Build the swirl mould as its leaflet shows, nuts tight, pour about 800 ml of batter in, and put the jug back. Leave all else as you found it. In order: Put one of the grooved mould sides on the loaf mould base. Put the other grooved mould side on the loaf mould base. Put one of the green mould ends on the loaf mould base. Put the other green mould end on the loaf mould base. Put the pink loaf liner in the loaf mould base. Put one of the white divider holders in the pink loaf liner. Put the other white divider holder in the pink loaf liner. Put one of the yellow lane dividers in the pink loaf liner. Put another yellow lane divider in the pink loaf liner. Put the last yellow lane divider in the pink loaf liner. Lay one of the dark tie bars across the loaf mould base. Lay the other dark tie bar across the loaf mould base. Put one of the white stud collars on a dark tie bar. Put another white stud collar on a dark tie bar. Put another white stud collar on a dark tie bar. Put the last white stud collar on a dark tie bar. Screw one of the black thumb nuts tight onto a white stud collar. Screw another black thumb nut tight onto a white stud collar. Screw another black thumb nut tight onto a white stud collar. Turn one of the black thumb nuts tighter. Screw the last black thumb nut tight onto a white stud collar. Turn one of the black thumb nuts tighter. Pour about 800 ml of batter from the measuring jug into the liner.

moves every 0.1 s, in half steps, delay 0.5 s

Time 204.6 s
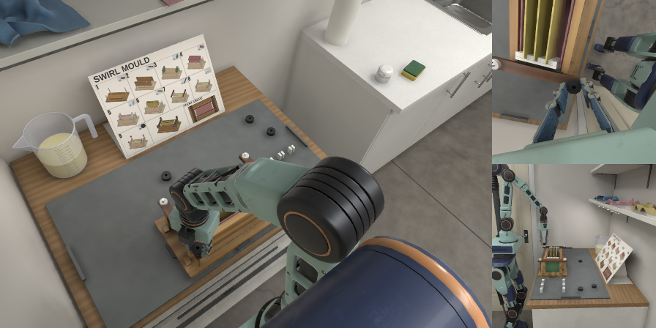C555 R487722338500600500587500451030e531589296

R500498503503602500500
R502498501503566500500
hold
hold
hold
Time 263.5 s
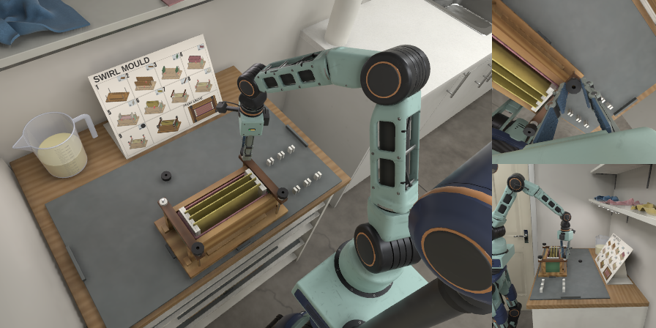C555 R519722418500600501503499600032e575603371

R498496503502604501500
R499496504502604501500
R499496504502606501500
R499496504502604501500
R499496504502604501500
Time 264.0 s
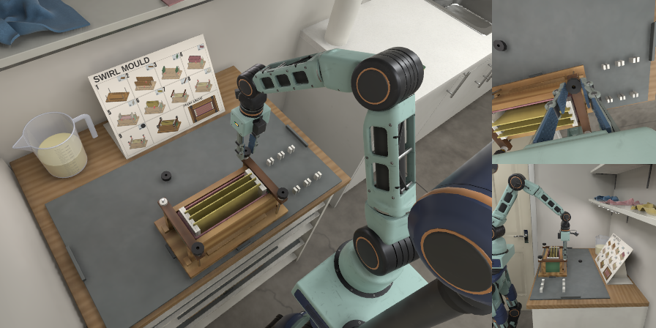C555 R519722418500600501585500553032e570602366

R502496504502604501500
R502496504502602501500
R502496504502604501500
R503496502502604501500
R503496502502604501500
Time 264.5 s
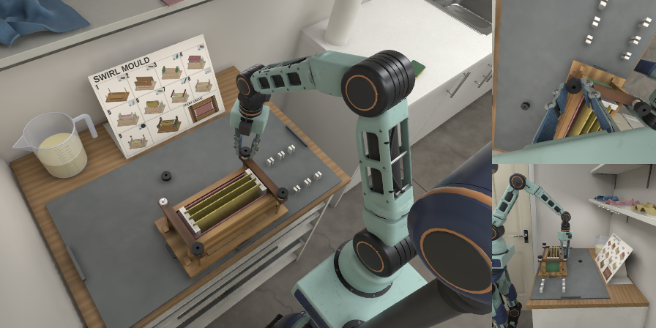C555 R519722418500600500587500451032e563601362

R503496502503604500500
R502496501503602500500
R503496500502604501500e488500486
R503496500500598500500
R503494500501562498500
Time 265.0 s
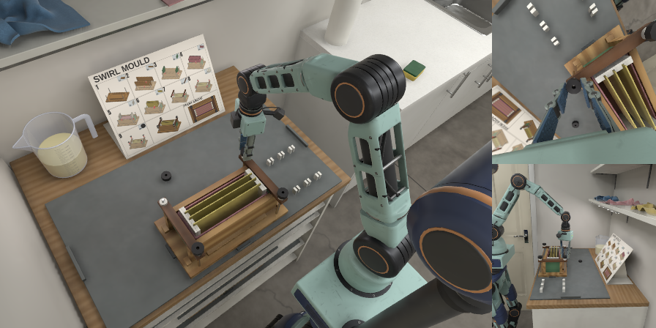C555 R519722418499600500519500402032e560601359

hold
hold
hold
R501496498500484500516
R501496498501464498500
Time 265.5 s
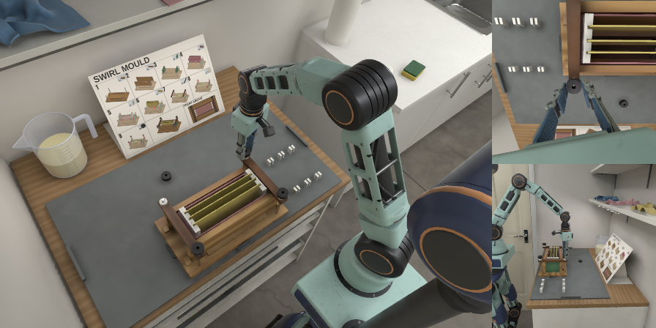C555 R519722418499600501434500425032e555602355

R501496498501432498500
R500500497501406498500
R502502501500394497500
R502502501500392497500
R500500500500390500500
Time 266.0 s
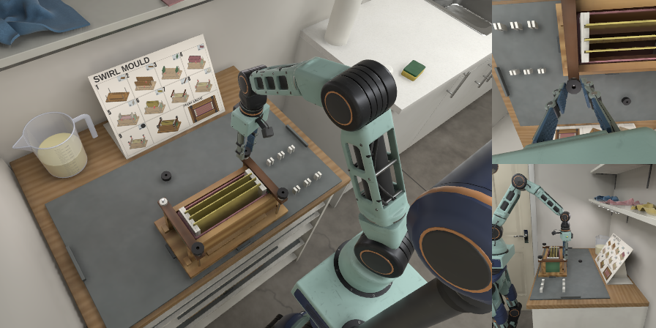C555 R519722419499600501437500423035e555602355

R500500500500392500500
R500500500500392500500
R500500500500392500500e523500520
R500500500500390500500
R502500501501392498500
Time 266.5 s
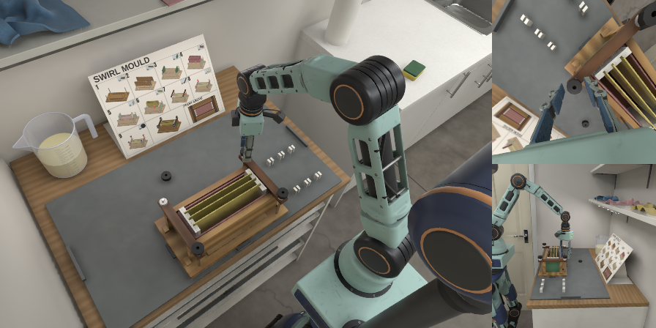C555 R519722418499600502532502405048e560601358

R500500500500392497500
R500500497498392499500
R500500500500392500500
R502500501500390500500
R500500500501390498500
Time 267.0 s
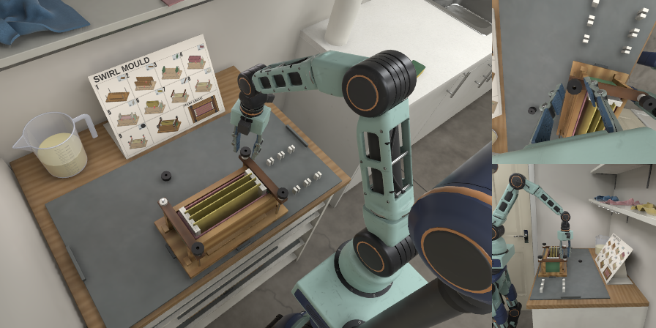C555 R519722418499600502597501478048e565601363

R500502500501392498500
R500502500498392499500e525508524
R500500500498392499500
R502498501500392500500
R501500498500390500500
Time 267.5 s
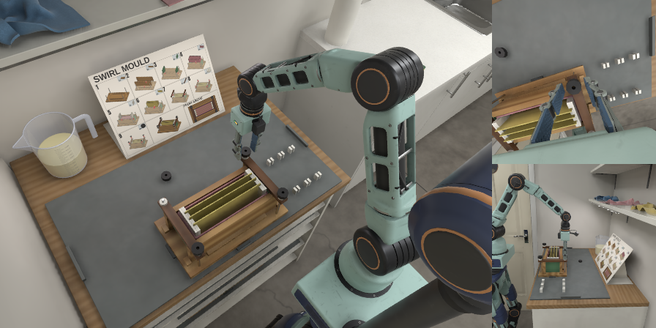C555 R519722418499600501577500564048e569601366

R500500500500390500500
R499500502501392498500
R500500500501392498500
R500502500500406500460
R500500500500478500460
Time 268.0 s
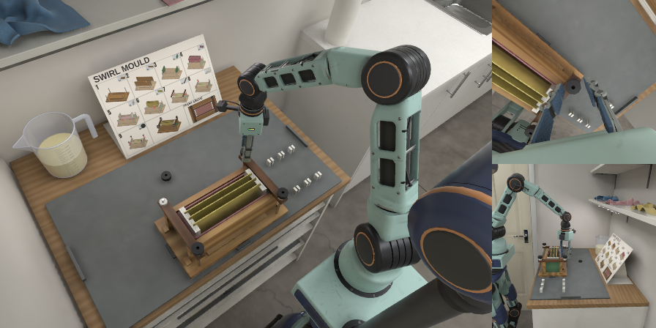C555 R519722418499600501486499599048e575603371

R500500500500560500460e490496493
R498500499500598500465
R498500499499604502500
R497500498499606502500
R496500499500604500500
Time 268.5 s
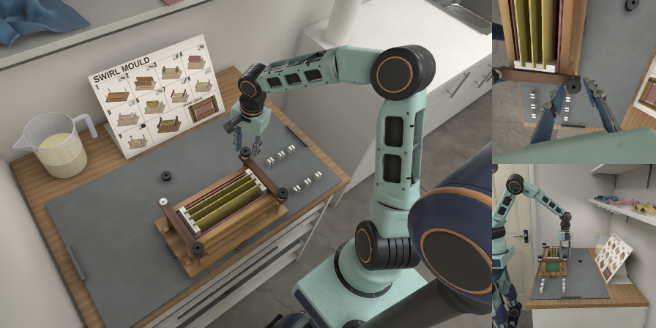C555 R519722418499600501413498550040e581605376

R496498499502604501500
R496498502500606503500
R496498502500604503500
R495498504500602503500
R496498505500604503500
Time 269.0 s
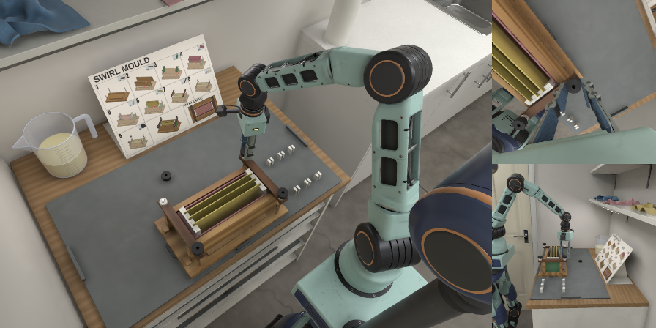C555 R519722418500600501494499600031e575603371

R496498505502606501500
R496498505502606501500
R498498506503604502500
R498498506503604502500
R500498507502604501500
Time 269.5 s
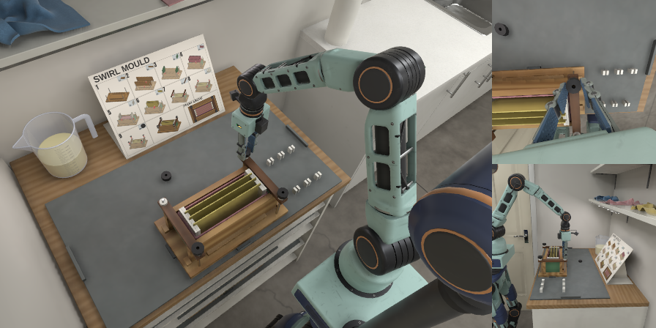C555 R519722418500600501579500562031e569602366

R501498506502604501500
R501498506503602502500e491498488
R501498506502606501500
R504498505502604501500
R504496505502604501500
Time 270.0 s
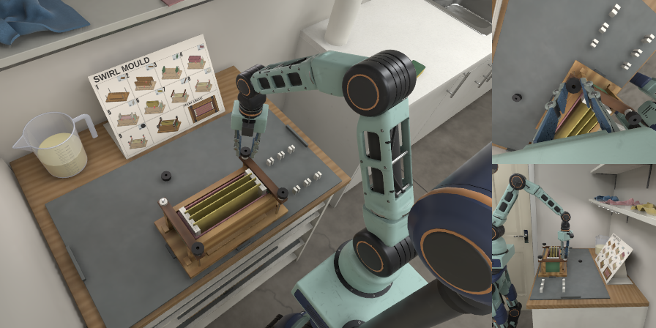C555 R519722418500600500595500468031e564601362

R505496504503604500500
R503496502503602500500
R504496501503604500500
R504496501501606498500
R503496500501598498500
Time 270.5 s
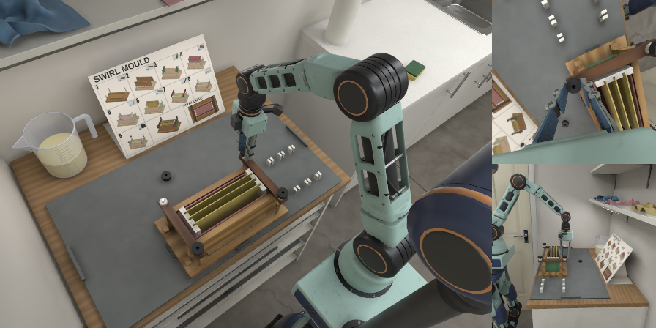C555 R518722418499600500537500407031e561601360

R503496500501562498500
R504496498501522498500
hold
hold
R502496497501484498516
